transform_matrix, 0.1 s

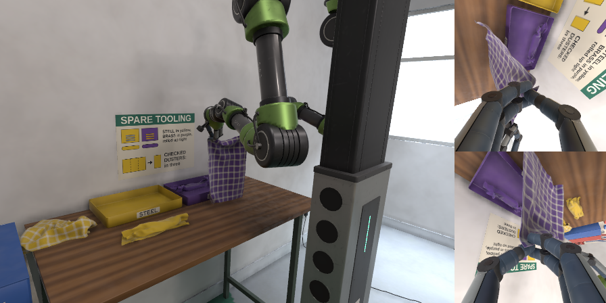R 452 -123 1167, 47 58 -67, -81 58 -7, 0, tips 0 -1 141, 12 4 144, -12 2 143. L 449 71 1172, 59 -41 -70, 81 19 56, 0, tips 0 -1 141, 12 -6 147, -12 0 145. Base. Camera -430 777 1344, 73 -66 -21, -66 -75 4
right matrix: -0.345 -0.812 0.471 0.452 -0.577 0.579 0.576 -0.123 -0.741 -0.073 -0.668 1.167; gripper: 0.000; thumb: 0.000 -0.001 0.141; index: 0.012 0.004 0.144; middle: -0.012 0.002 0.143
left matrix: 0.096 0.805 0.585 0.449 0.891 0.192 -0.411 0.071 -0.444 0.561 -0.699 1.172; gripper: 0.000; thumb: 0.000 -0.001 0.141; index: 0.012 -0.006 0.147; middle: -0.012 0.000 0.145
base: 0.000 0.000 0.000

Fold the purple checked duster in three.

right matrix: -0.344 -0.813 0.470 0.452 -0.577 0.578 0.577 -0.124 -0.741 -0.073 -0.668 1.167; thumb: 0.000 0.013 0.132; index: 0.012 -0.008 0.138; middle: -0.012 -0.009 0.137
left matrix: 0.096 0.805 0.585 0.450 0.891 0.192 -0.411 0.071 -0.444 0.561 -0.699 1.172; thumb: 0.000 -0.017 0.131; index: 0.012 0.015 0.136; middle: -0.012 0.015 0.136
